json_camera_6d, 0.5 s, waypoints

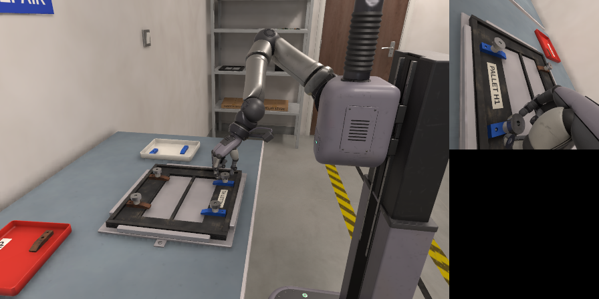R 1 71 882, -1 92 40, -87 19 -45, 19, tips 13 17 104, 12 62 105, 6 37 62, -8 34 55. Base. Camera 458, 0 -92 -40
{"arm": {"position": [0.001, 0.071, 0.882], "rotation": [0.487, 0.351, -0.800, -0.873, 0.187, -0.450], "gripper": 0.019, "thumb": [0.013, 0.017, 0.104], "index": [0.012, 0.062, 0.105], "middle": [0.006, 0.037, 0.062], "ring": [-0.008, 0.034, 0.055]}, "base": [0.000, 0.000, 0.000]}

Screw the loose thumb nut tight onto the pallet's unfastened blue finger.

{"arm": {"position": [0.000, 0.072, 0.881], "rotation": [0.454, 0.356, -0.817, -0.891, 0.174, -0.419], "gripper": 0.012, "thumb": [0.013, 0.021, 0.104], "index": [0.012, 0.054, 0.105], "middle": [0.006, 0.037, 0.062], "ring": [-0.008, 0.033, 0.055]}, "base": [0.000, 0.000, 0.000]}
